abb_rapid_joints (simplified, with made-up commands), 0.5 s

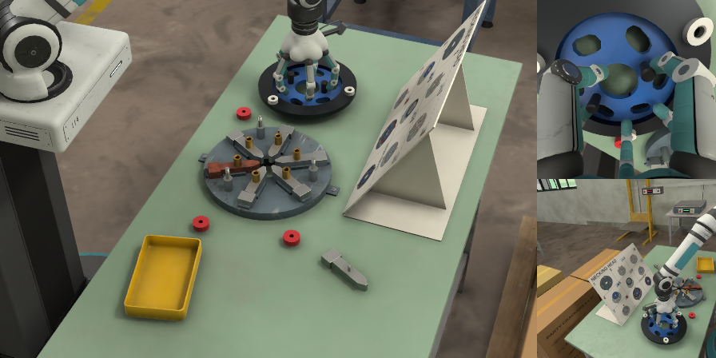R joints -44 49 88 -1 44 142, 491 418 849, 0 -1 -100, -12 -99 1, 81, tips 0 -49 147, 56 -18 148, 28 40 147, -28 39 147, -56 -18 148. Torso joints 698. Base. Camera 963 -1196 2108, -24 69 -68, 95 31 -2
MoveAbsJ [-44.2,48.8,87.6,-0.5,43.8,141.5], v10, fine, tool0;
g_MoveTo 81.5;
Set_thumb [0.0,-49.0,146.6];
Set_index [55.6,-18.0,147.6];
Set_middle [28.3,39.5,146.7];
Set_ring [-28.3,39.5,146.7];
Set_little [-55.7,-18.1,147.6];
Set_torso [698.4];
Set_base [0.0,0.0,0.0];

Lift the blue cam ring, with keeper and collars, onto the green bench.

MoveAbsJ [-44.1,50.5,87.3,-0.2,42.0,141.2], v30, fine, tool0;
g_MoveTo 82.1;
Set_thumb [0.0,-49.2,146.6];
Set_index [6.6,-13.2,131.4];
Set_middle [28.6,40.0,146.6];
Set_ring [-28.5,39.9,146.6];
Set_little [-6.9,-13.2,131.6];
Set_base [-0.1,0.1,0.0];
